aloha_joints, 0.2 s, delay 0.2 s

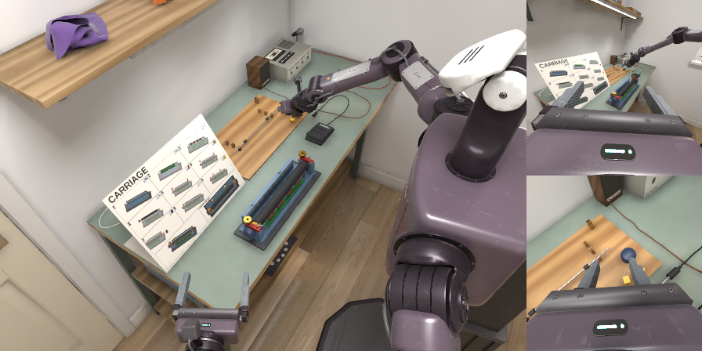R joints 87 62 -123 69 -24 -29 -35, 626 -595 79, 56 -51 -65, -73 -68 -10, 54. L joints -27 64 36 111 -51 51 -130, 442 275 334, 36 -93 -10, -93 -36 1, 110. Torso joints 754. Base. Camera 182 539 1032, 30 -59 -75, -92 -40 -5
[-0.478, 1.109, 0.629, 1.945, -0.882, 0.885, -2.269, 1.00, 1.511, 1.081, -2.140, 1.207, -0.424, -0.498, -0.603, 0.49, 0.754, 0.000, 0.000, 0.000]

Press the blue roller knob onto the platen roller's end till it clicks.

[-0.477, 1.109, 0.630, 1.945, -0.883, 0.885, -2.267, 1.00, 1.400, 1.061, -2.143, 1.024, -0.206, -0.398, -0.816, 0.49, 0.753, 0.000, 0.000, 0.000]
